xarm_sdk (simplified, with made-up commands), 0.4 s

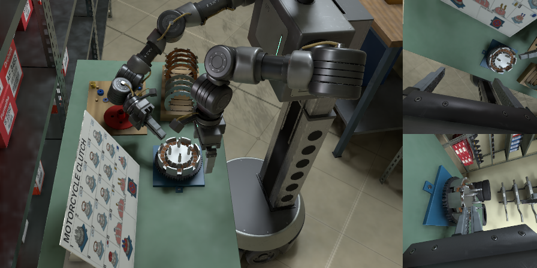R 511 148 97, -56 78 -29, -17 24 96, 6. L 448 390 293, 0 0 -100, 0 -100 0, 110. Camera 695 1061 1151, -22 -63 -74, -97 23 9
right.set_servo_cartesian([511.3, 147.6, 97.0, 107.1, -0.1, -144.3])
right.set_gripper_position(49)
left.set_servo_cartesian([447.7, 390.0, 292.5, 180.0, 0.0, 0.0])
left.set_gripper_position(850)

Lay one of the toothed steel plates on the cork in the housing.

right.set_servo_cartesian([522.9, 132.1, 183.9, 104.2, -9.3, -156.0])
right.set_gripper_position(63)
left.set_servo_cartesian([447.5, 389.7, 292.8, 180.0, 0.0, 0.0])
